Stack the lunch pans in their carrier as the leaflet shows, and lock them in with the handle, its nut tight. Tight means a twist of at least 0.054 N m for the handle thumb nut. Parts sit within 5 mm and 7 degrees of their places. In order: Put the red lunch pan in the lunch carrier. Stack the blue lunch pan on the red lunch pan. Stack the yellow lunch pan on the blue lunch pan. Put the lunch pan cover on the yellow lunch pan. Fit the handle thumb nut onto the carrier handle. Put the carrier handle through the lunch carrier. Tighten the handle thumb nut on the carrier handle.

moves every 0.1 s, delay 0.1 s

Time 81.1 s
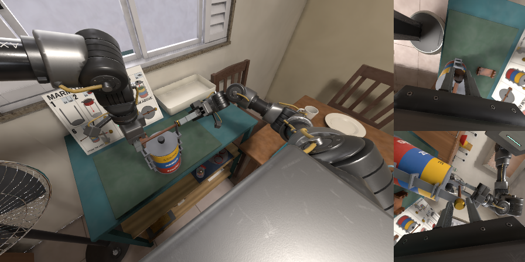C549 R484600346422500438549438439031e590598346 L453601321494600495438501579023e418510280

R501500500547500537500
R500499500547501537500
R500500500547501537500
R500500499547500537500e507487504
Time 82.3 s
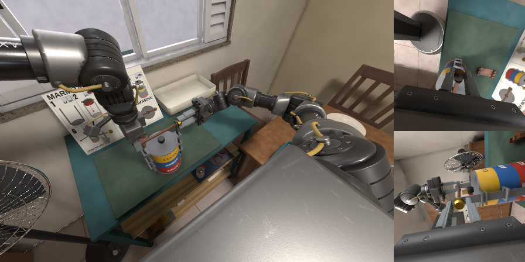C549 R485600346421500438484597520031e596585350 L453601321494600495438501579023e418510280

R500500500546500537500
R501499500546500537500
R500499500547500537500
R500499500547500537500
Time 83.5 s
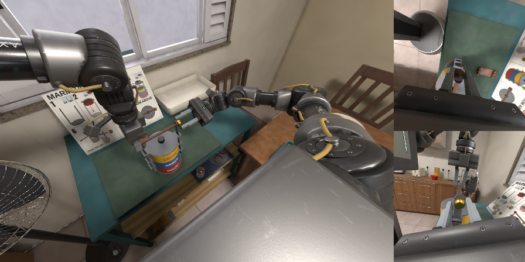C549 R485600346422500438442464573026e596579352 L453601321494600495438501579023e418510280

hold
hold
R500499500490500492500
R500499500473500478500
R500500500459500468500
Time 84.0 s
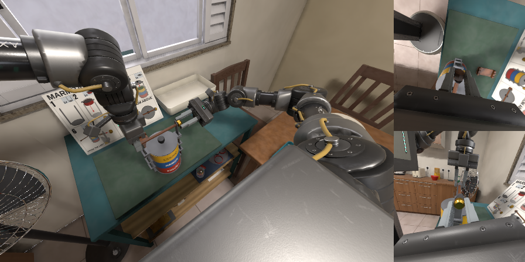C549 R485600346422500438440475576025e596580352 L453601321495600495438501579023e418510280

R500500500454500464500
R500500500453500463500
R500500500453500463500
R500500500453500463500
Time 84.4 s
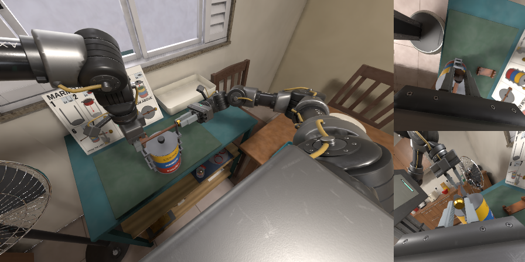C549 R485600346422500438447553566025e596583351 L453601321495600495438501578023e418510280

R500500500454500463500
R500500500454500462500
R500500500454500463500e499505498
R500500500453500463500
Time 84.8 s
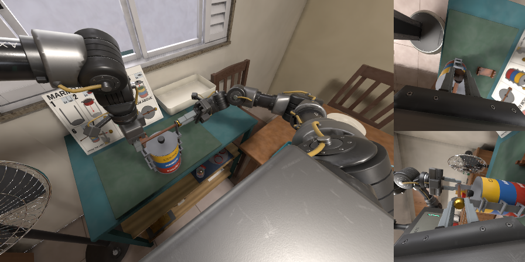C549 R485600346422500438489598514025e595586350 L453601321495600495438501578023e418510280

R500500500453500463500
R500500500454500463500
R500500500454500463500
R500500500454500463500
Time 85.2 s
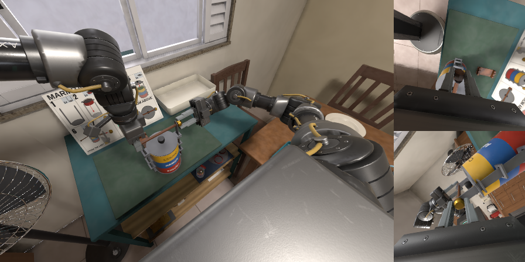C549 R485600346422500438537580453025e594590349 L453601321495600495438501578023e418510280

R500500500453500463500
R500500500453500463500
R500500499453500463500
R500500499453500463500
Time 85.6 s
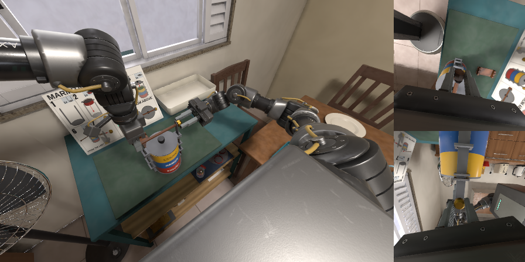C549 R485600347422500438562509422025e592594348 L453601321495600495438501578023e418510280

R500500499453500463500
R500500500453500463500
R500500500453500463500
R500500499454500463500
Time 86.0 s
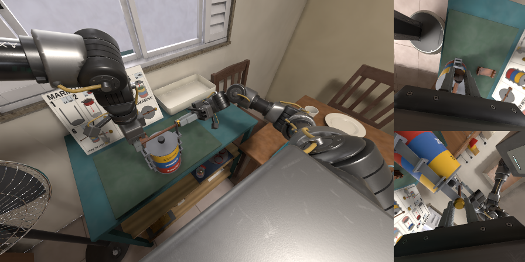C549 R485600346421500438545432443025e590599346 L453601321495600495438501579023e418510280

R500500499454500463500
R500500499453499463500
R500500500453500464500
R500500500454500464500
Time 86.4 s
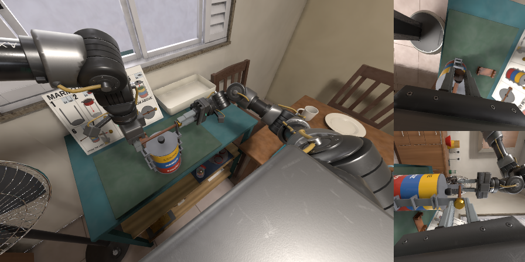C549 R485600346422500438499400501025e587603345 L453601321495600495438501579023e418510280

R500500500453500463500e493507498
R500500500463500471500
R500500500480500484500
hold
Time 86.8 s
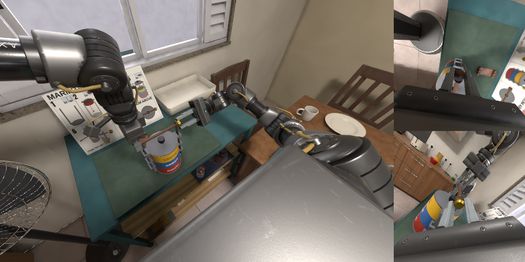C549 R485600346421500438459425552025e585605344 L453601321495600495438501579023e418510280

hold
hold
R500500499500500500507
hold
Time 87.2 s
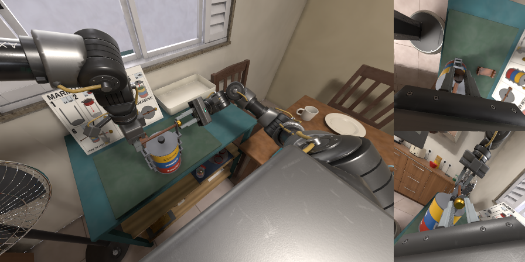C549 R485600346422500438458427554029e584605344 L453601321495600495438501579023e418510280

hold
R500499500
R500499500510500508500
R500499500527500522500
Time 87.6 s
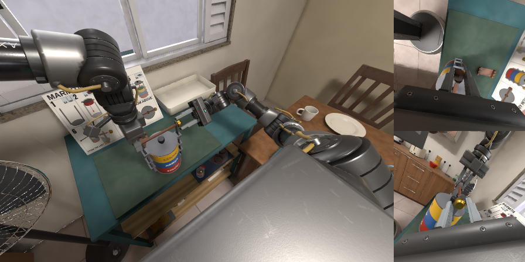C549 R485600346422500438460423550032e585605344 L453601321495600495438501579023e418510280

R500500500541500532500
R500500500546500536500
R500500499547500537500
R500500499547500537500
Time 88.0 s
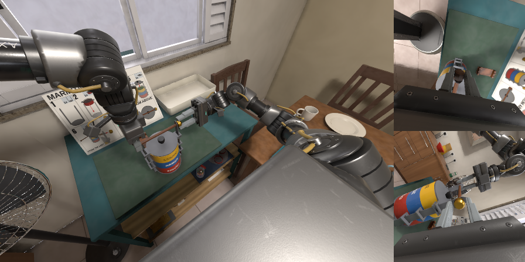C549 R485600346422500438504400495032e588601345 L453601321495600495438501579023e418510280

R500499500547500537500
R500499500547500537500
R500500500546500537500
R500500500546500537500
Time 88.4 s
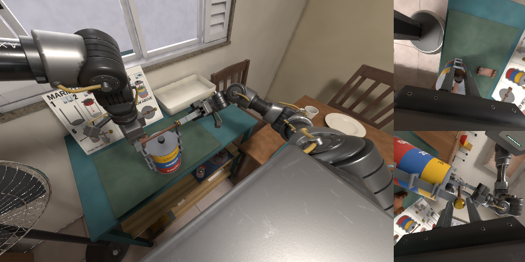C549 R484600346422500438549438438032e590598346 L453601321495600495438501579023e418510280

R500500500546500537500
R500500500547501537500
R500500500547501536500
R500499500547500537500
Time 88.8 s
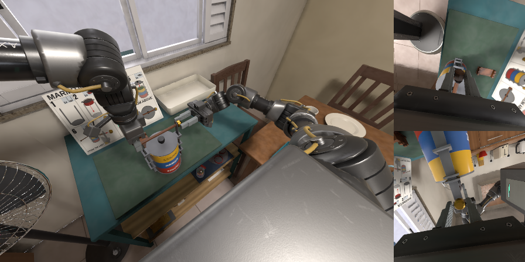C549 R484600346421500438561517423032e593594348 L453601321495600495438501579023e418510280

R500500500546500537500
R500500500547500537500
R500500499547501537500
R501499500547501537500
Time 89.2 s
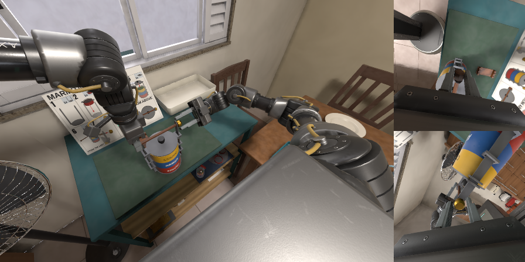C549 R484600346422500438533584458032e594590349 L453601321495600495438501579023e418510280

R501500500546500536500
R500500500547500536500
R500500500547500537500
R500500499546500537500
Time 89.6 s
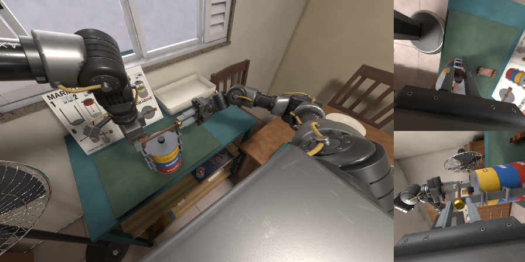C549 R485600346421500438484597520032e596586350 L453601321495600495438501579023e418510280

R500499499547500537500
R500500499546500537500
R500500500546500537500
R500500500546500537500
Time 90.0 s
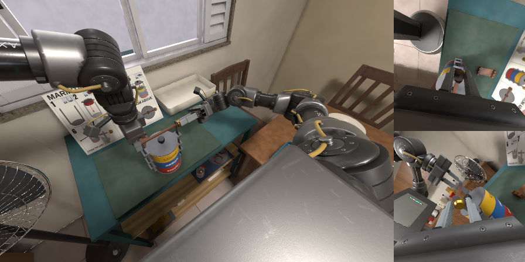C549 R485600346422500438445546569032e596583351 L453601321495600495438501579023e418510280

R500499500547500537500
R500500500547500537500
R500500500537500529500
R500500500520500515500
